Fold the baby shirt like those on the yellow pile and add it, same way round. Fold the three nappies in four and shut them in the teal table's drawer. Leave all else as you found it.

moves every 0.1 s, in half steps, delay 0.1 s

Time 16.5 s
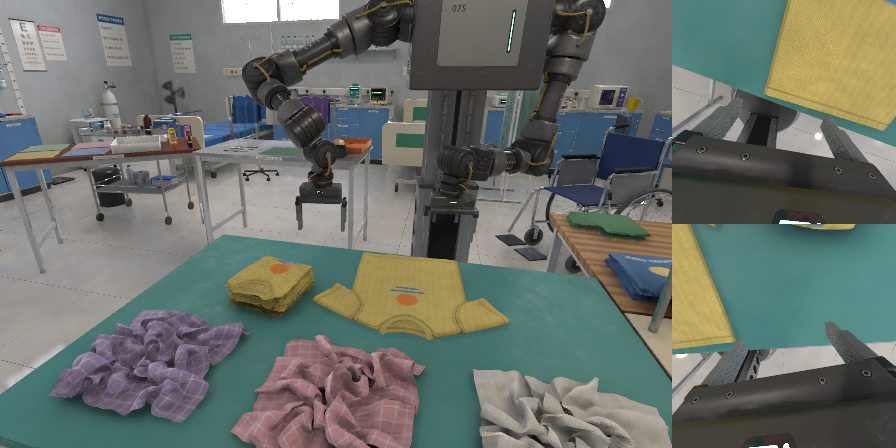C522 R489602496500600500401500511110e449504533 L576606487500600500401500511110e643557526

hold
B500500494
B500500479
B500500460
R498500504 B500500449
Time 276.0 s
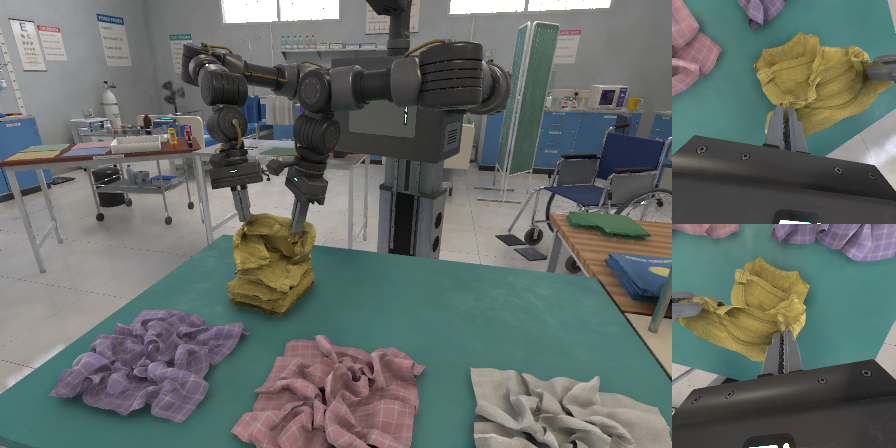C522 R447580457515597482402512486003e410494522 L478580443476597500457490590005e546501415

R511484525500482503500 L513486523499516499500e498476504
R510490520500486503500 L510490518499514499500e501486501
R508496515501490501500 L509494513499510499500
R505496509501494501500
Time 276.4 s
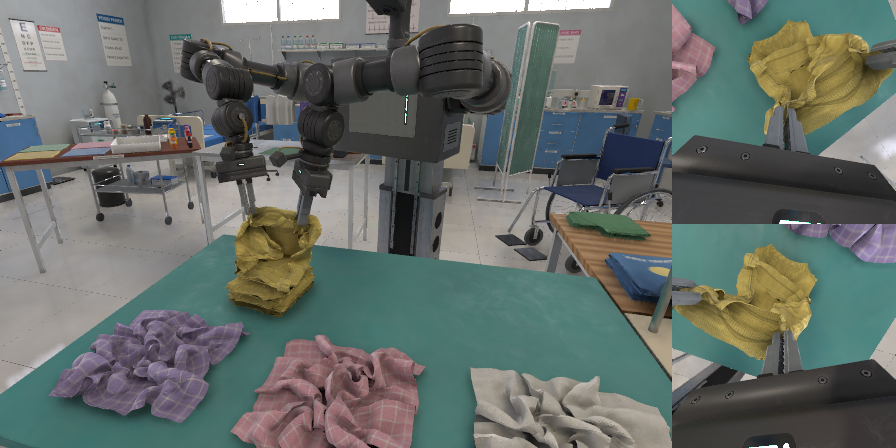C522 R449577461515597483403511476003e409492524 L480577447477597501466491594005e546496416

R501498504 L501498504
L501498501500502500500
hold
L501500499
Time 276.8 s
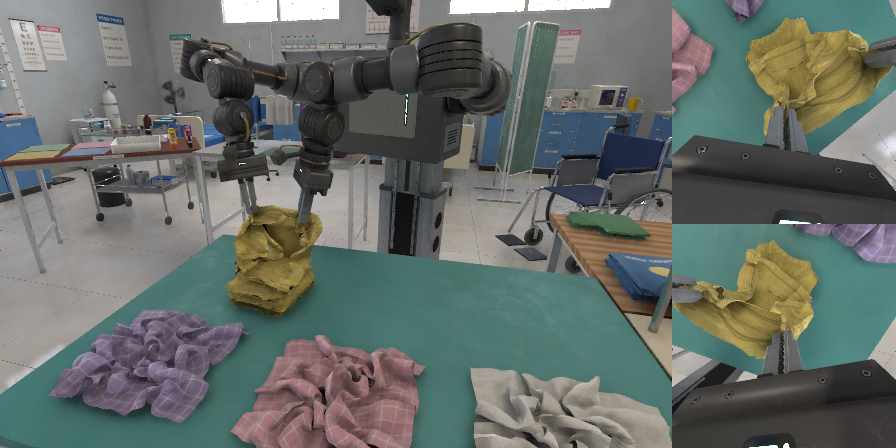C522 R449577462515598484404511475003e409492524 L480577448478597501468491594005e546495416

hold
hold
B495500500
B482500500
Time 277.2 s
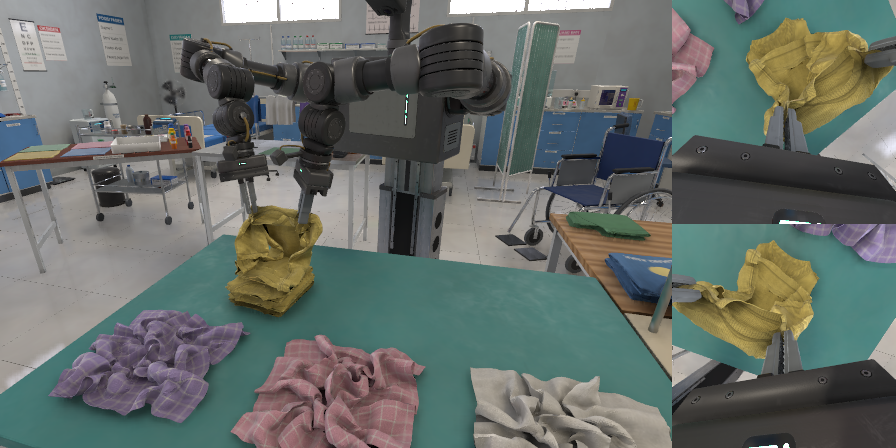C522 R450577462515598484404511475003e409492524 L480577447477597501468491594005e546496416

B466500501
B453500501
B446500501
B446500501
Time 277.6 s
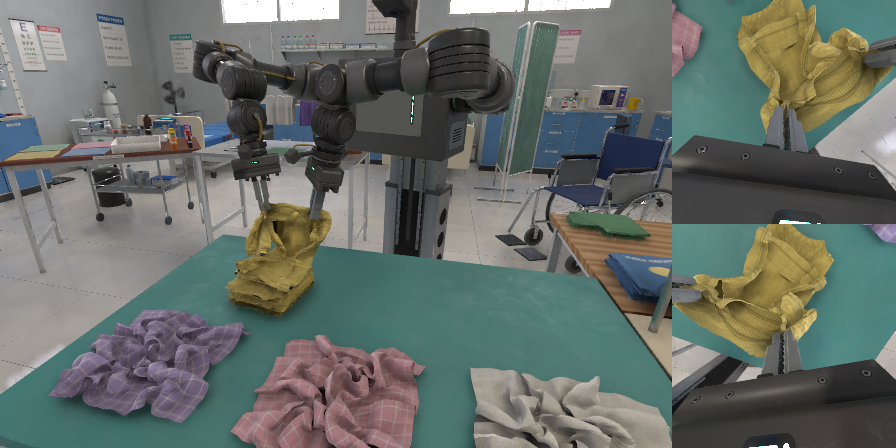C522 R458578473515598484404511475003e416492534 L488578458478598502468491594005e553496426

B454500501
B468500501
B486500500
hold
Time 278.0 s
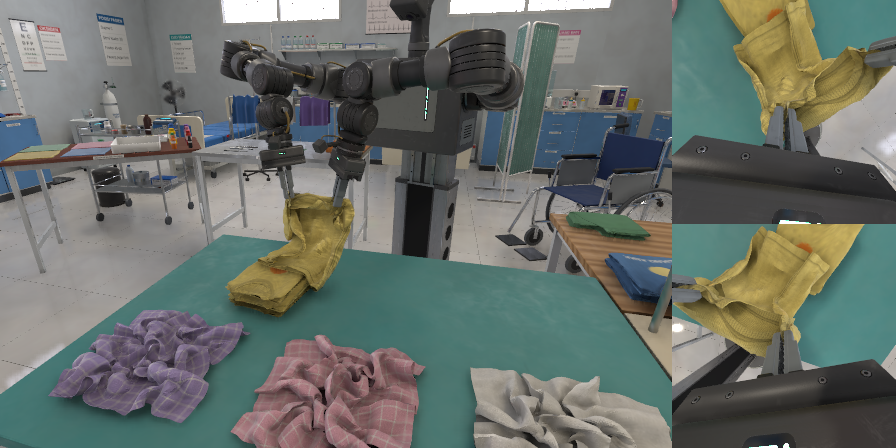C522 R469576488515597483404510474003e428492549 L500576474477597501467492594005e565496441

hold
hold
hold
hold
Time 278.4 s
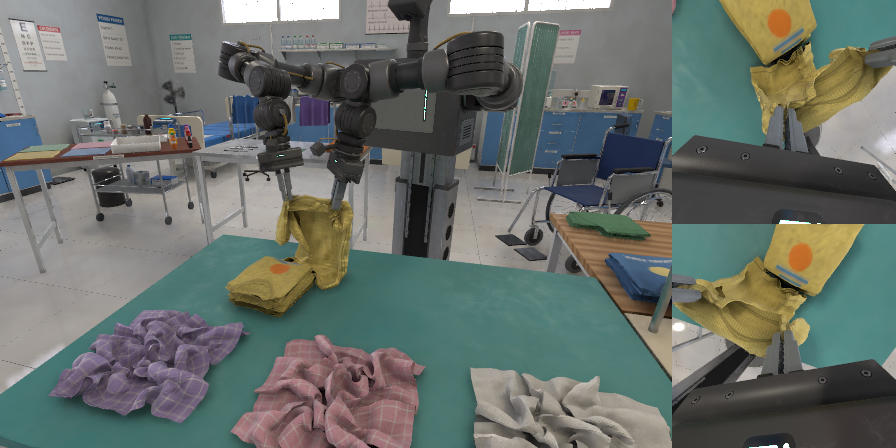C522 R468577487515598484404511475003e428492549 L499577472478597501467491594005e565496441

hold
hold
hold
hold
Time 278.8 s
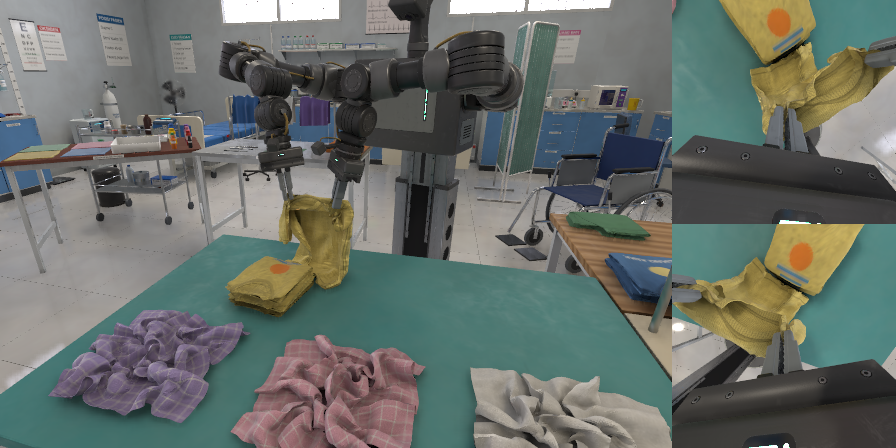C522 R468577487515598484404511475003e428492549 L499577472478597501468491594005e565496441

R501498501 L501498501
hold
hold
hold
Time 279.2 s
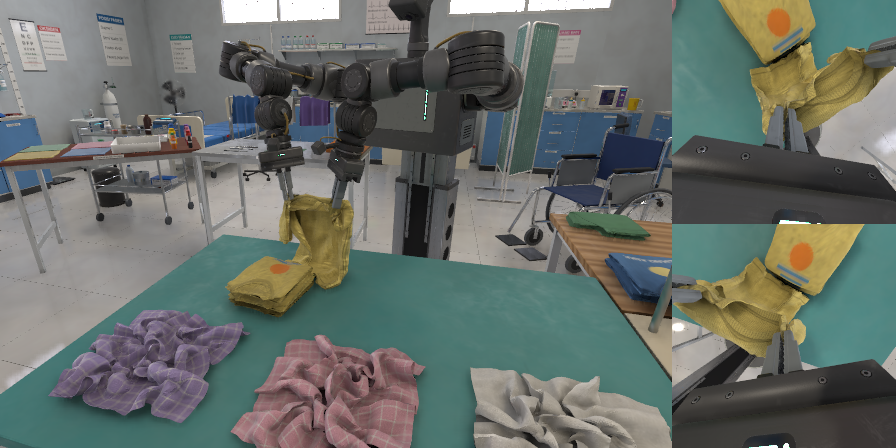C522 R468577487515598484404511475003e428492549 L499577473477597501468491594005e565496441

hold
hold
hold
hold
hold
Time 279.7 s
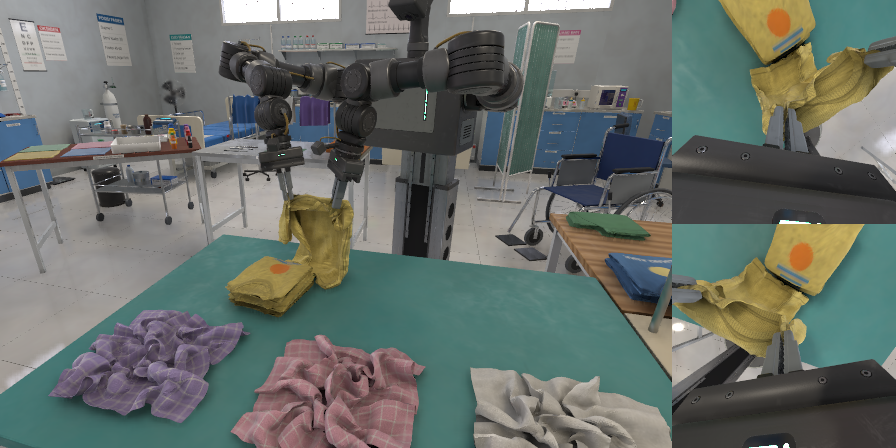C522 R468577487515598484404511475003e428492549 L499577473477597501468491594005e565496441

R503492500 L501492499500502500500
R507482502499498501500 L504482496500506500500
R510472502 L506472495499508501500
R511468501497496503500 L509468495499510501500
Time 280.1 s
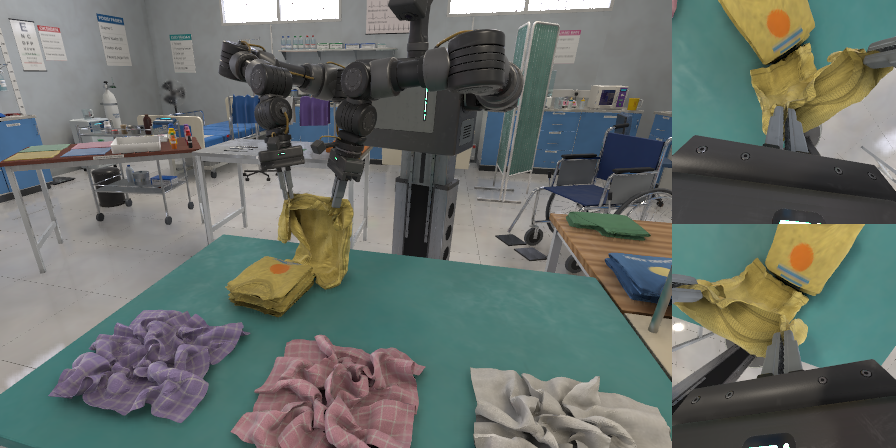C522 R469576487515597483404510474003e428491549 L499576472477597502468491594005e565495441

R513462499497496503500 L509462492497512503500
R514458498496496501500 L509458489497512503500
R514454498494496503500 L509454489497514503500
R514454498494496503500 L509454489499514501500
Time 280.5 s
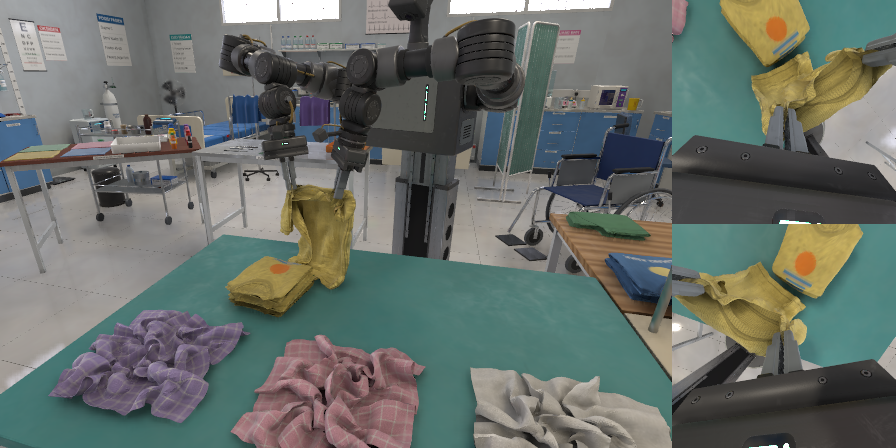C522 R471569487514597481404509472003e429487550 L500569471476597502475492597005e569491440

R514452498496496504500 L509452489499514501500e525452501
R516454497496496504500 L508452488497514503500e525442507
R514454495496494504500 L508454488497514503500e525446507
R513458496494494503500 L508456488497514503500
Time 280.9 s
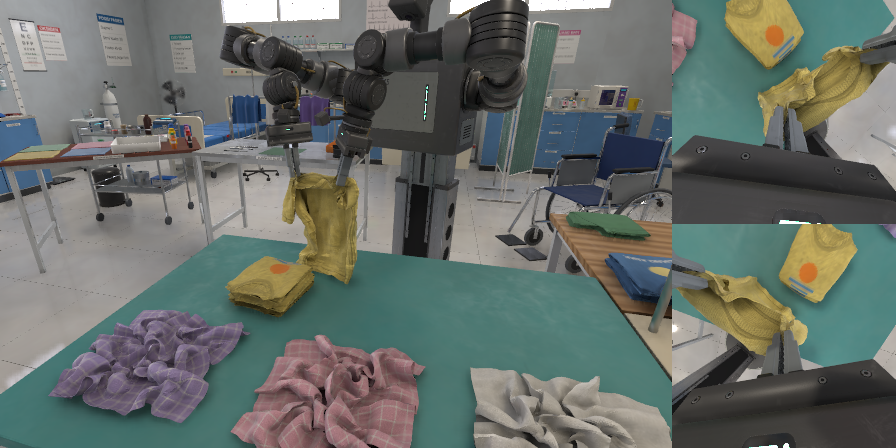C522 R474560486513597478405506470003e430481550 L502560469474597503484493598005e573482441

R512458495494494503500 L506460486497512503500
R510464494 L506464486497512503500
R509468492494496503500e510474502 L502468485497512503500
R506470489494496503500 L501470483496512504500
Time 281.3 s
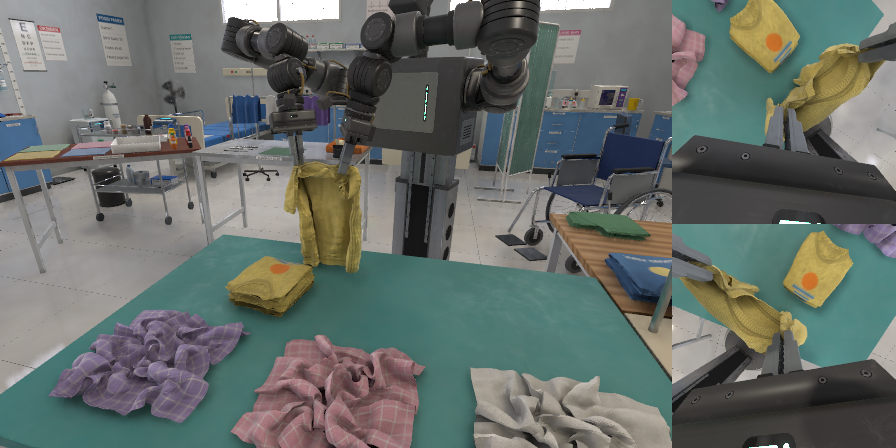C522 R476553485512596475406503467003e432477551 L503553466473596503491494599005e577477441

R502472485494496503500 L498472480496510504500
R498472480494496503500 L497472479494510505500
R496472474493496501500 L494472473495510507500
R493472471491494502500 L493472471495510507500
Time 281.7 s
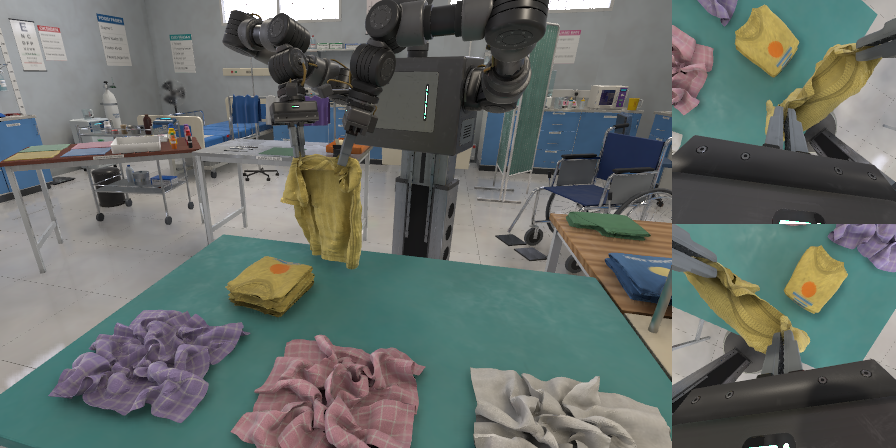C522 R477547482511595472406501465003e433473551 L503547463470595502498497600005e580474441

R490474468491494502500 L492474470495508507500
R490476468493494504500 L490474471493508507500
R488476468494496503500 L489476470493508507500
R489478470494496503500 L490478471494508505500
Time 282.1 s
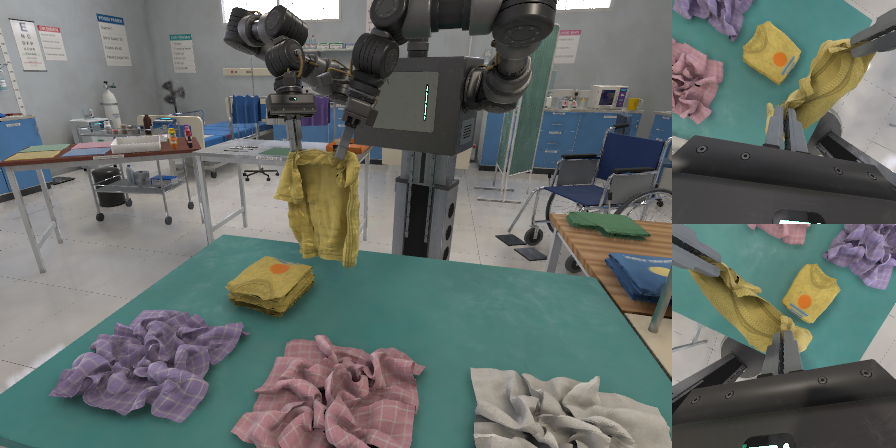C522 R476542476511594468408498462003e434471551 L501542458466594501504500600005e583473440

R489482472493498501500 L490484474494506505500
R490486477493498501500 L493486477494506505500
R491488481496498501500 L492488483
R494490487 L496490487497504503500
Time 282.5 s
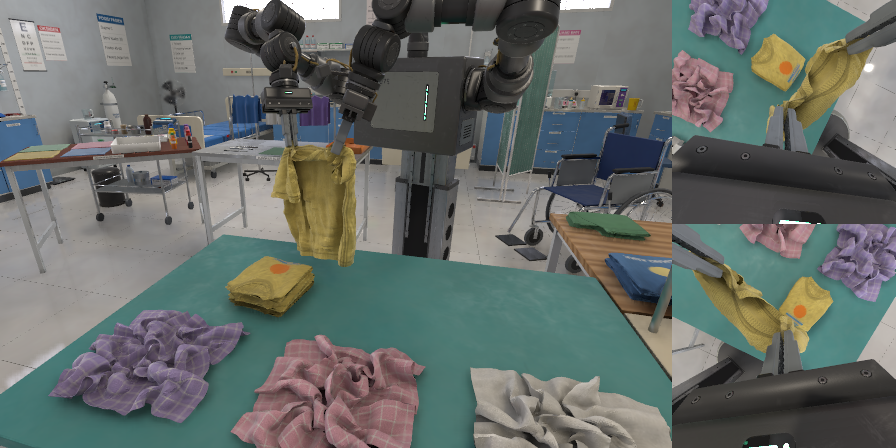C522 R474539471511593464408496461003e436471550 L499539453463593499508504600005e585472440

R498494491499498501500 L496494493
hold
R500500500 L500500500
hold
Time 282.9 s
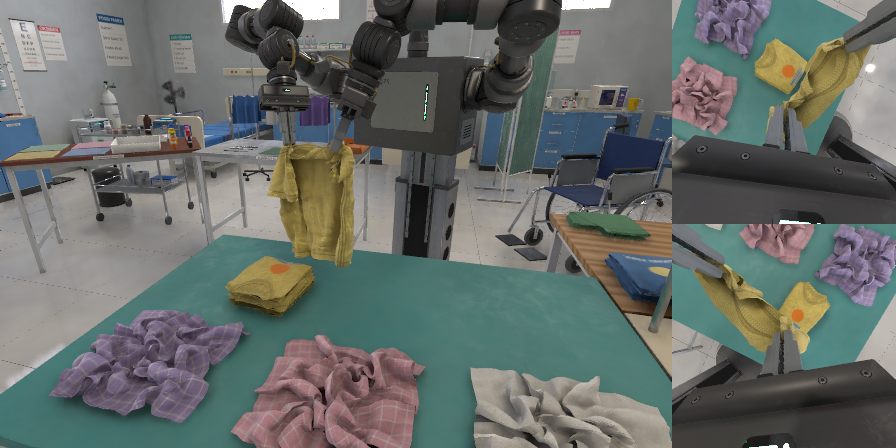C522 R473538469511592463409495460003e436470549 L498538451461592499509505599005e585471440

L501500501
hold
hold
hold
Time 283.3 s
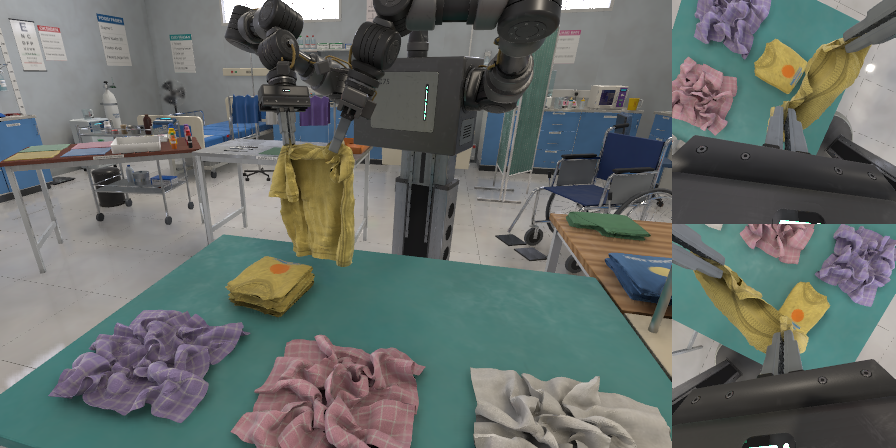C522 R473538469511592463409495460003e436470549 L498538451461592499509505599005e585471440

hold
hold
hold
hold
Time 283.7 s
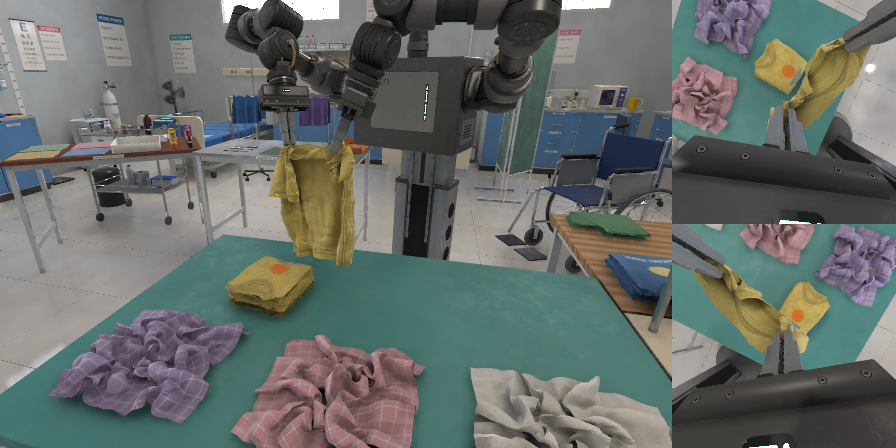C522 R473538469511592463409495460003e436470549 L498538451461592499509505599005e585471440

hold
hold
B500500505
B500500515
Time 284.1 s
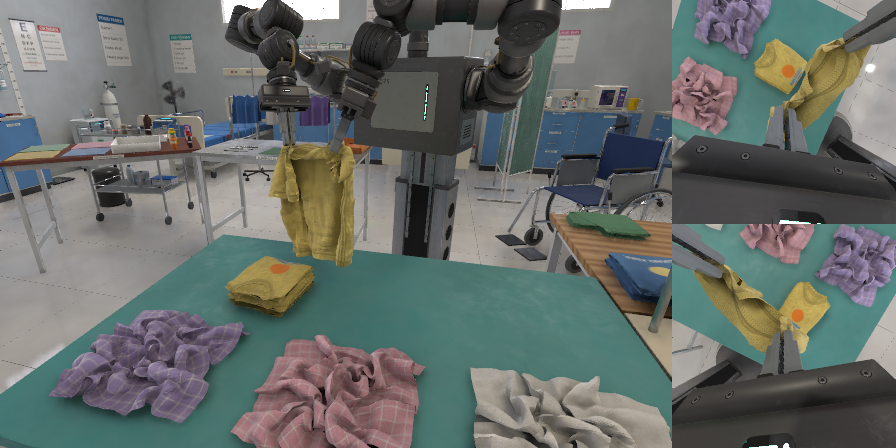C522 R473538469511592463409495460003e436470549 L498538451461592499509505599005e585471440

B500500531
R503500497 L506500498500500500500 B500500545
B500500557
R506500498 L508500497 B500500567
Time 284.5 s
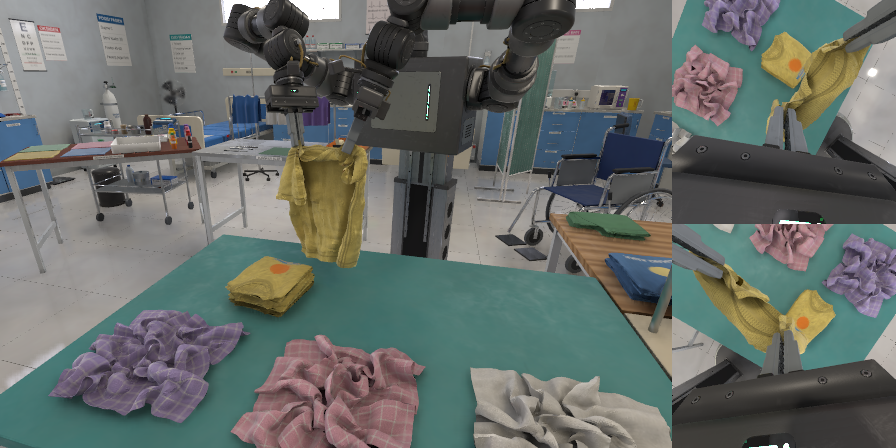C522 R481538462514592464412495453003e438470539 L507538446462592496501505600005e595471442

R504498499 B500500574
L503498501 B500500578
B500500579
B500500576
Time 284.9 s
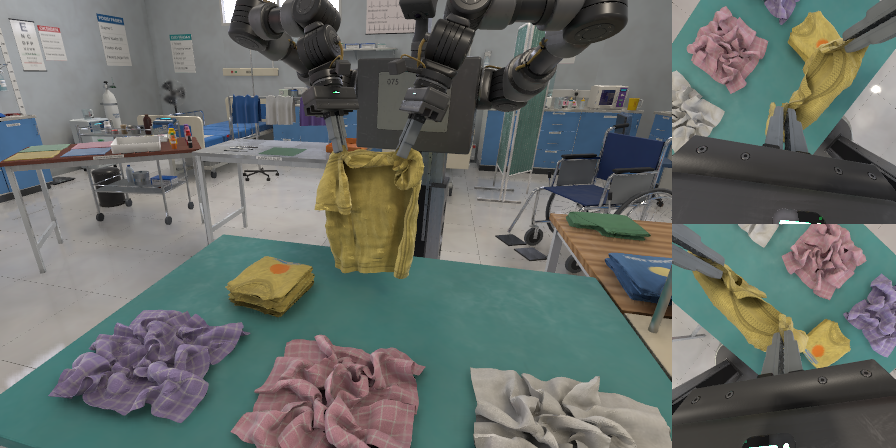C522 R506538446521592467423495436003e449470513 L536538436463592489481505598005e622472450

B500500571
B500500562
R497500503 B500500552
B500500540
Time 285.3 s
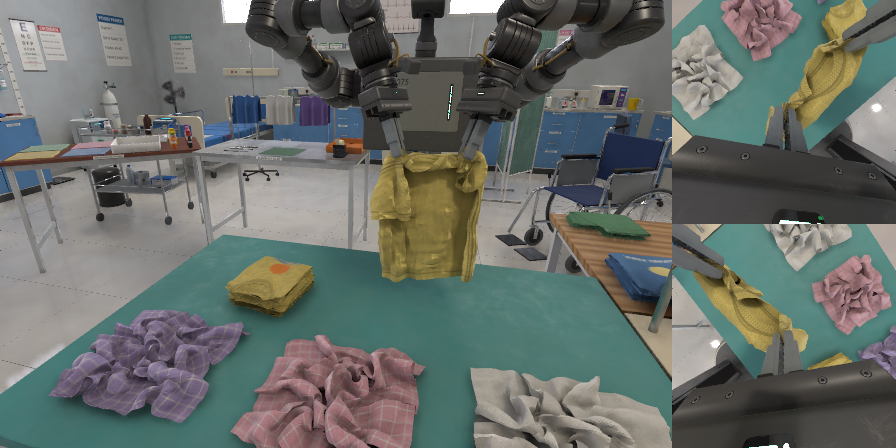C522 R534538436527592473438495422003e464470490 L565538432466592481462505592005e647471463

R494500501 L496500501 B500500526
hold
R492500501 L494500499
hold
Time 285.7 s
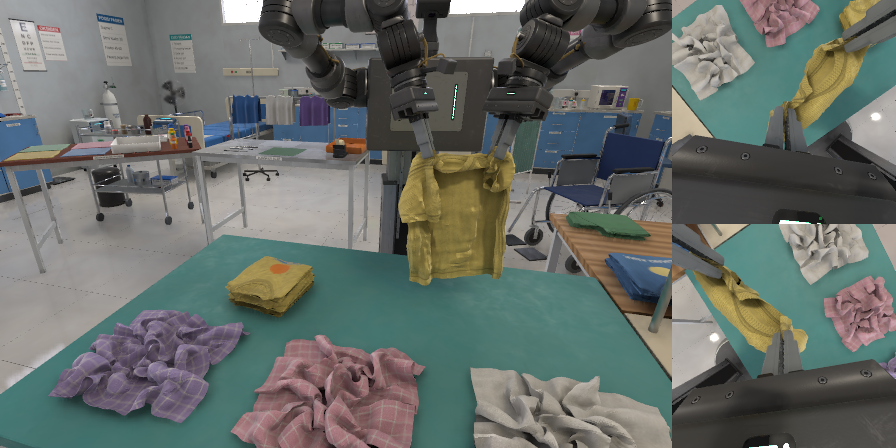C522 R546538434529592475445495417003e471470481 L577538432468592478454505589005e656472470

hold
hold
hold
L502500500500500500500
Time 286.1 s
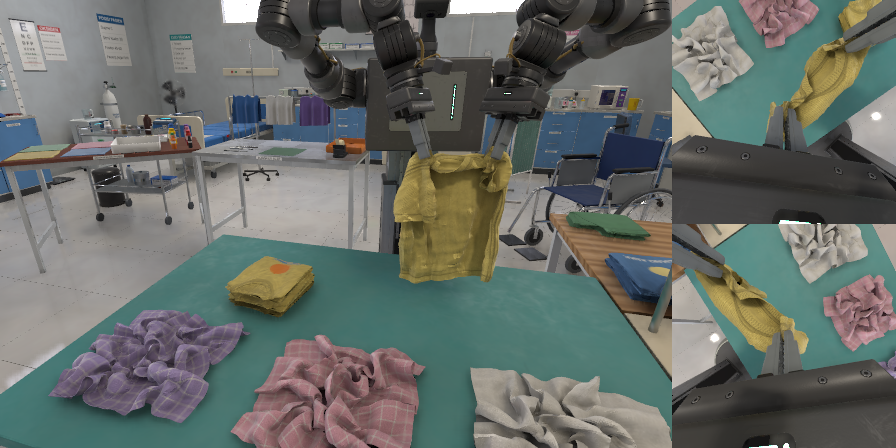C522 R544538434530592475444495417003e470471482 L576538432468592478454505589005e655471470

hold
hold
R498500490 L499500492
R499500480498500500500 L501500480498500498500
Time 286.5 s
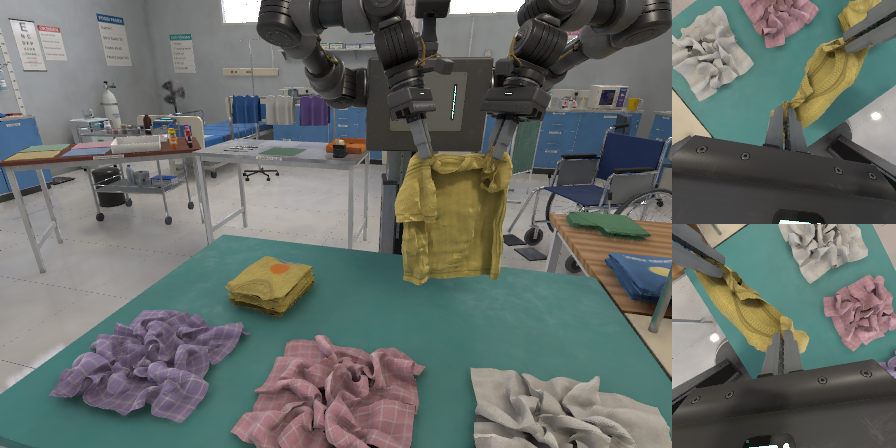C522 R545538434529592475444495417003e471471482 L576538432468592479455505589005e655472470

R499500468496500503500 L501500467496500499500
R498502462 L497500460496500499500
R497502456496498503500 L497502456496500499500
R497502454494498503500 L497502454493500497500
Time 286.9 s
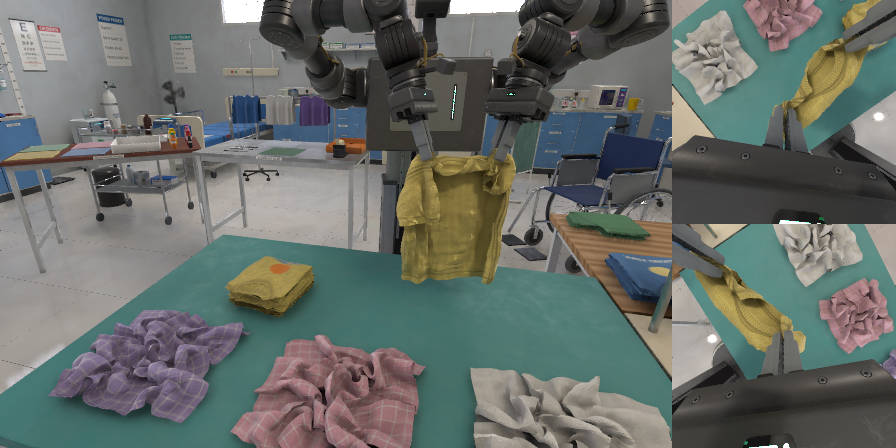C522 R544538429529592473444493417003e473471481 L575538427468592477455507589005e653472469

R496502452494498503500 L498502452493500497500
R496502452494498503500 L498502452493500497500
R497504454494498503500 L498502454
R497504456 L497504456494500499500
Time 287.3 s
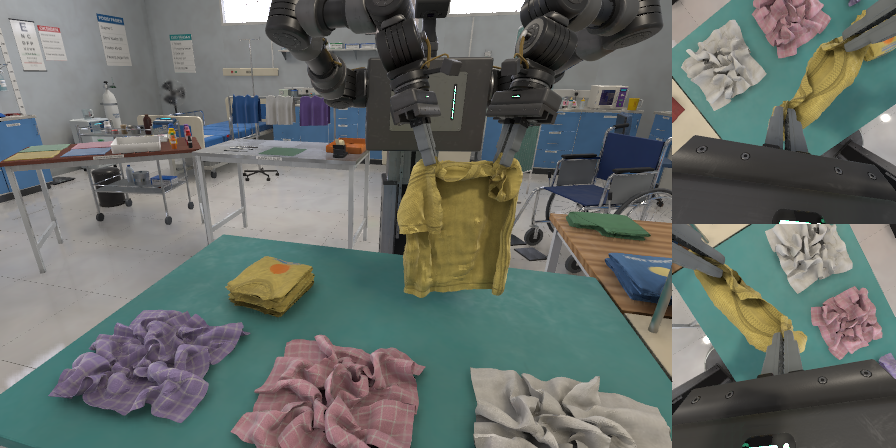C522 R544538420528592471445490417003e477472479 L575538418469592475456510589005e649473468

R496504460496500503500 L497504460496502499500
R496502466496500503500 L498504466495502497500
R498504476496500503500 L500504474
R499504484496500503500 L499504482
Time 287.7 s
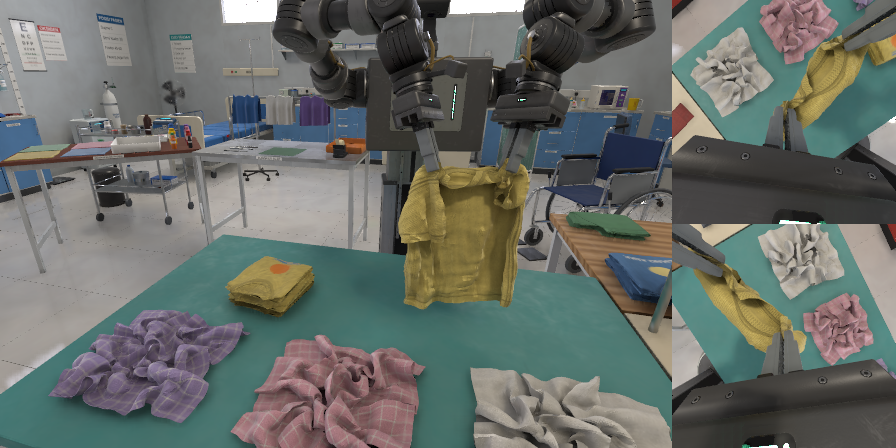C522 R543539412527591469446488417003e481473477 L574539410470591473457512589005e644474466

R499506492498500502500 L499506492498498498500
R500508498 L500508498
R501514504500500502500 L501512504
R501516506 L501516506
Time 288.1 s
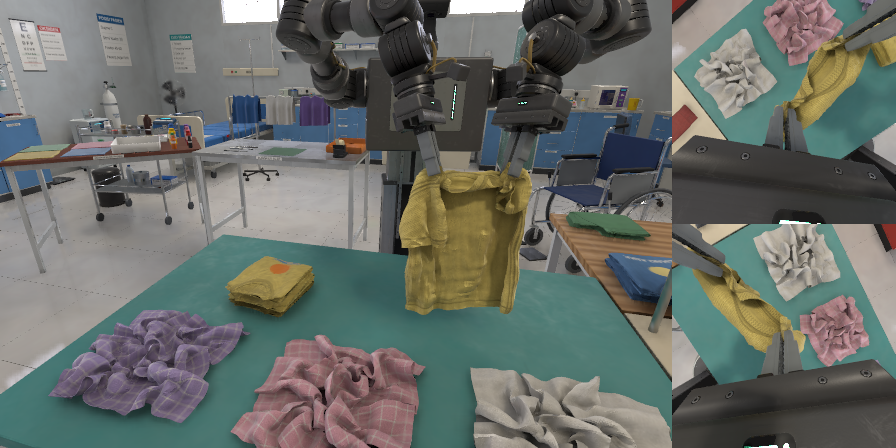C522 R543541410525591468446486417003e482474476 L574541408471591472457514589005e642475466

R499520508502498502500e500502500 L501520508502500498500e504502499
R500522510 L502522510
R500524512502500502500 L502524512
R500528514502500502500 L502526512502500500500
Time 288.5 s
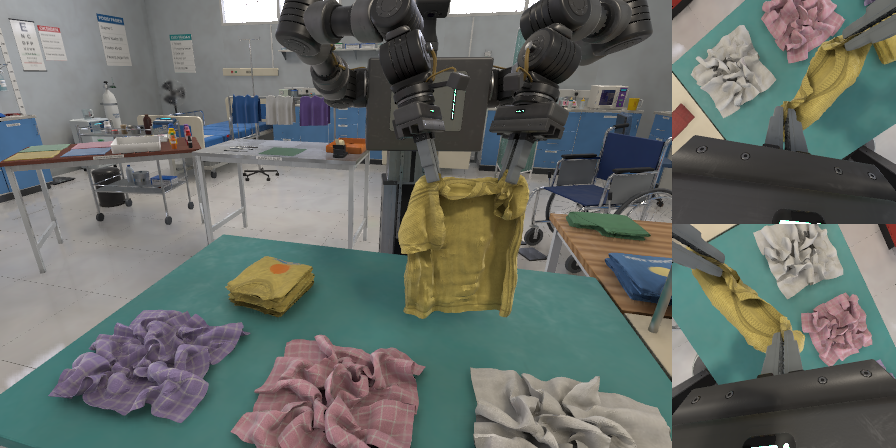C522 R543544411525592469446487417003e482475476 L574544409472592472457514589005e643476466

R500528512 L502530512
R500530512502498502500 L502530514504500499500
R500530514 L500530514
R501530516502500502500 L500528514502500498500
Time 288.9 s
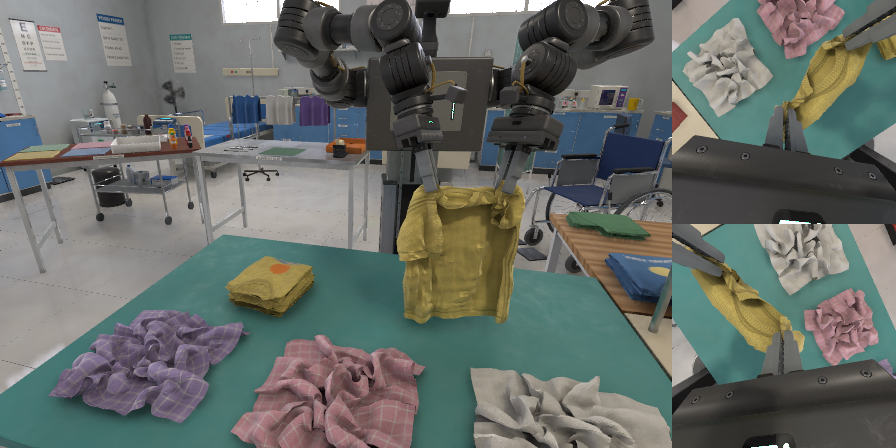C522 R543549413524592470446487417003e481478475 L574550412472592474457512589005e644479465

R499528516502500502500 L501530518502500498500
R501528518 L503528518502500498500
R501530520502500502500 L504530522502500498500
R502532524502500502500 L502532522502500498500
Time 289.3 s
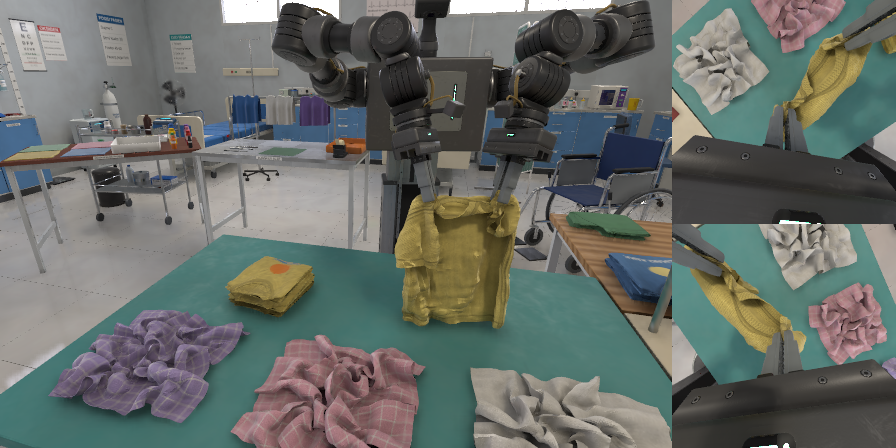C522 R544555416524593472446488417003e480481474 L574555415473593475457511590005e645482464

R500532526 L502534526501500496500
R501534530503498504500 L503534528
R501536532 L503534532502498498500
R501534532503500504500 L503534532502498498500e508510499
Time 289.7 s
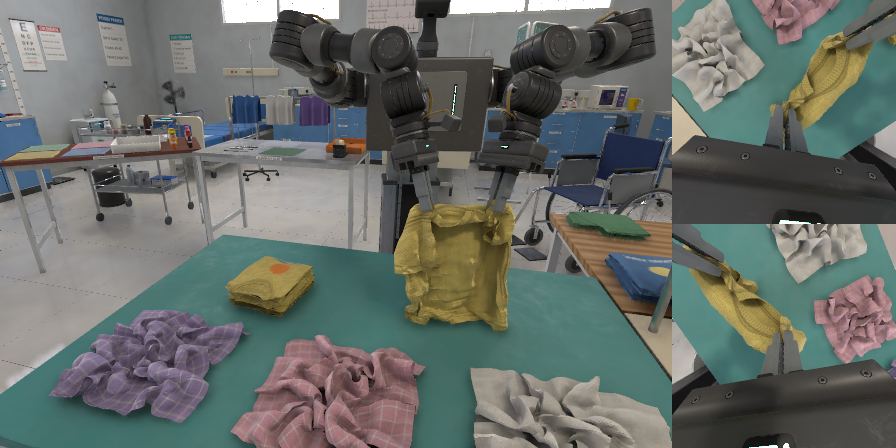C522 R544561421523593473446489416003e478484474 L575561419474594476458511590005e646485463

R502522522502500502500 L504522522
L502510510
hold
hold
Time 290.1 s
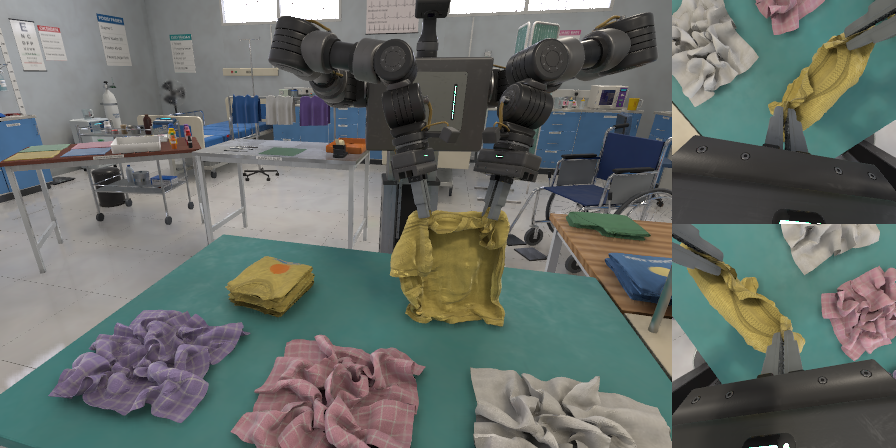C522 R544566425522594474446489416003e478486473 L575566423475594476457511590005e647487463

hold
R500514512e500500500 L500514514502500500500
R500528526500500502500 L502528526502500498500
R502538536502500502500 L502538536
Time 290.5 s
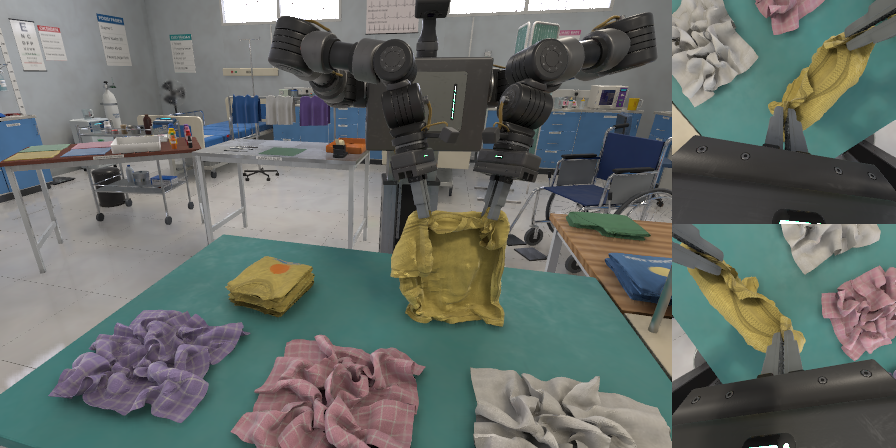C522 R544566426522594474446489416003e478486473 L575566424475594477457511590005e647487463

R502538538502498502500 L504538538502500498500
R502538538502498502500 L503538540502500498500
R501538540503498504500 L504538538504500497500
R503538540 L504538538
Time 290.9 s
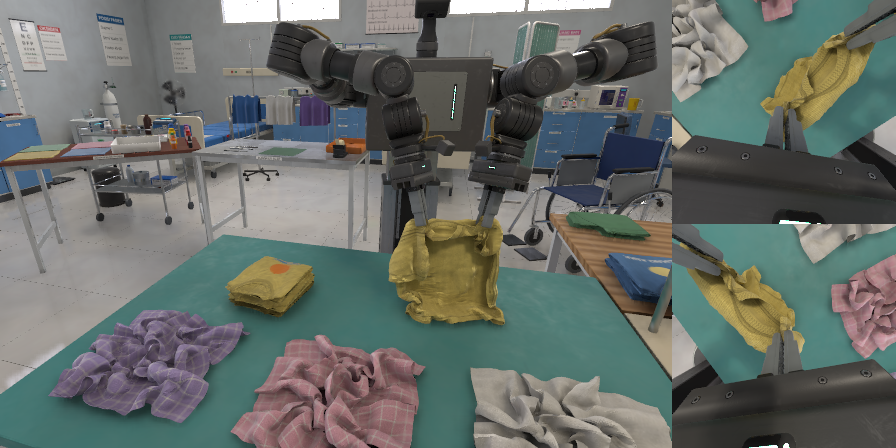C522 R545574432521595475447490416003e477490473 L575574431476595478458510590005e648491462

R502538538502500502500 L504540538
R502540538502500502500 L502538538502500498500
R500538538504500501500 L502538538
R500538538 L502538538504500497500
